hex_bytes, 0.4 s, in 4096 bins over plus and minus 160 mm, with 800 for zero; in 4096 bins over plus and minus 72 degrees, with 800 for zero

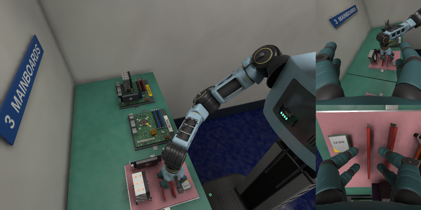R 51 772 302, 0 100 0, -96 0 -26, 35, tips 19 -26 131, 19 26 131, -19 26 131, -19 -26 131. L 185 395 31, -61 18 77, 77 36 53, 112, tips 19 66 131, 19 -66 131, -19 -66 131, -19 66 131. Base. Camera 813, -1 72 70, 100 1 0

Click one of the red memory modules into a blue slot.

807805863800800800AF7800800800800800800800800800800800800800800800800800800000800800800800800800800800800800800800800800800
